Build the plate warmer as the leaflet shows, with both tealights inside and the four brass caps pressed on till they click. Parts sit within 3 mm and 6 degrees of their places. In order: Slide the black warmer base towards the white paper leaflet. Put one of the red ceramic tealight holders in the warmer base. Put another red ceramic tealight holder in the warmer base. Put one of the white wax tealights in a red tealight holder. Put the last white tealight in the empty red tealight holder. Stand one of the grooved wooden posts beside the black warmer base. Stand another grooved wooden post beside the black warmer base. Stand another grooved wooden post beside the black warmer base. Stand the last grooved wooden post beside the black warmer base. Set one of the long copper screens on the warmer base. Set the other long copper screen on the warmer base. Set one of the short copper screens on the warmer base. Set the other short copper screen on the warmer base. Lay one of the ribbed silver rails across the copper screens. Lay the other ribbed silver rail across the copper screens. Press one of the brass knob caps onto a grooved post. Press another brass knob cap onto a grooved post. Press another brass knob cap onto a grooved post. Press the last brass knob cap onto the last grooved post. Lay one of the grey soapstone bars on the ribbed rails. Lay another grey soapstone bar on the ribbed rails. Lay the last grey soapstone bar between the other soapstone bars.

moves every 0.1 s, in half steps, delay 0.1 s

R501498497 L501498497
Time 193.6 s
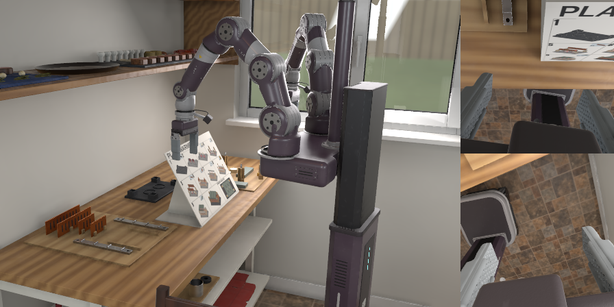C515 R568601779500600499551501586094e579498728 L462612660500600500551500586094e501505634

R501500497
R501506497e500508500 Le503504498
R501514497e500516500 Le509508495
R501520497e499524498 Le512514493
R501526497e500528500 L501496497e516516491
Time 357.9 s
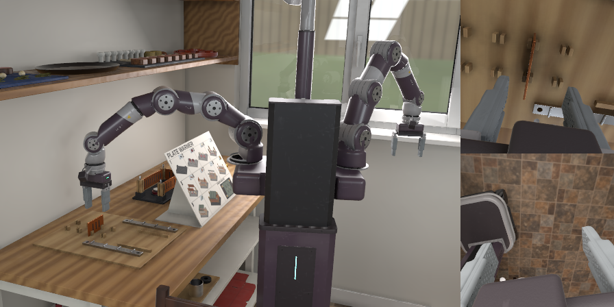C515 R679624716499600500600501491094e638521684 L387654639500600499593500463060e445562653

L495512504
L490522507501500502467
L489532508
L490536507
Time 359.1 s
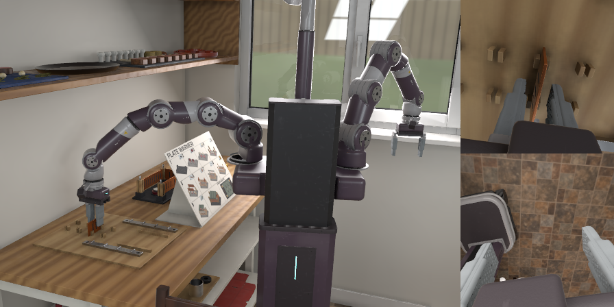C515 R679623715499600500600501491094e638521684 L385669640500600500593500463026e441574653

hold
hold
L501498502
hold
hold
hold
L501498502500500500474
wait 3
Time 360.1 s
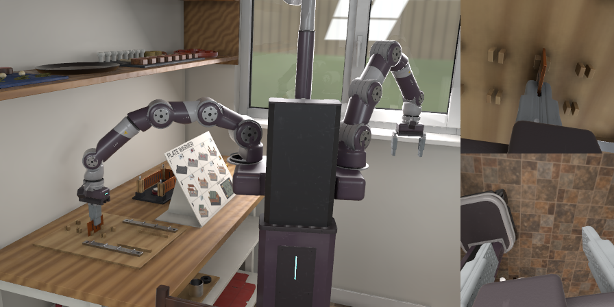C515 R679623715499600500600501491094e638521684 L384669641500600500593500463002e441573653

hold
hold
L503476500
L503452500
L500422500
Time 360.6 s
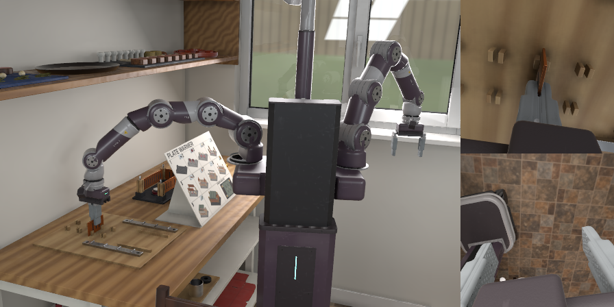C515 R679623715499600500600501491094e638521684 L385669641500600500593500463002e441572653

L500404500
L500388500499500506500
L499384498498500514500
L497388500495500521500
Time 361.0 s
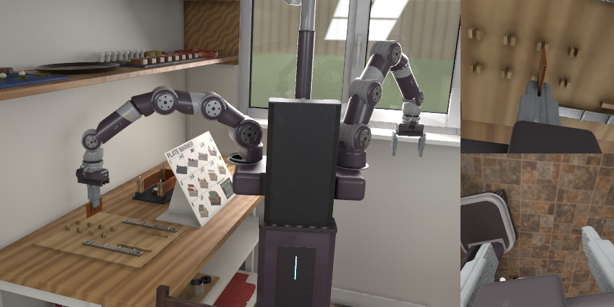C515 R679623715499600500600501491094e638521684 L384649640497600500593502463002e445560654

L500400500495498521500
L517430507497492510500
L538460515502484496500
L560482525505474484500
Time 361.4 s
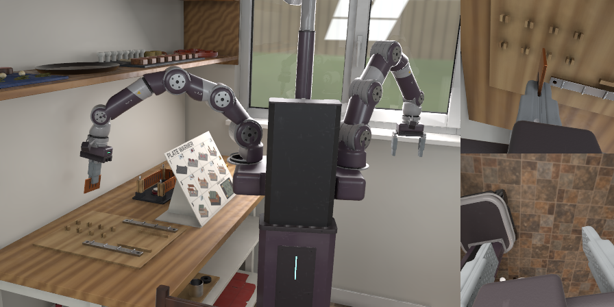C515 R679624716499600500600501491094e638521684 L385630641485599496593513465002e455544656

L579490534505468476500
Re500502500 L584488541503464480500e530458520
L581482543500464490500
L571484543499468496500
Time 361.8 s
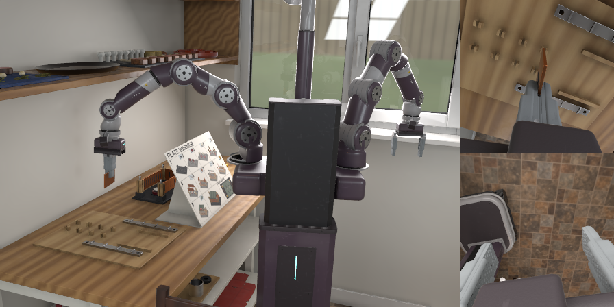C515 R679624715499600500600501491094e638521684 L399627647497600497599502486002e461537660

L563488543498470497500
L557490545498470497500
L554492550499468498500
L550496552499470498500
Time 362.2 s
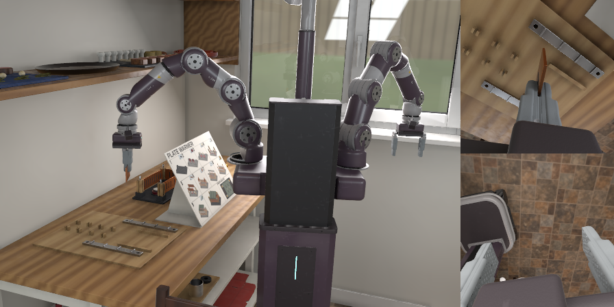C515 R679624716499600500600501491094e637521684 L413624656499600495600501509002e470529665

L546502556499470498500
L544508564498468497500
L542510575498464497500
L535512586498462497500
